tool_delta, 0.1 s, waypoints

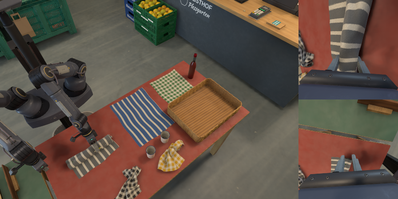R -565 1044 330, 0 100 0, -80 0 60, 22. L -352 1183 499, 26 91 -33, -55 42 72, 51. Base. Camera 1216, -1 80 59, 100 1 0

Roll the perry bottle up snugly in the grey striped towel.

R501500500 L501497497494501500490 B500499500
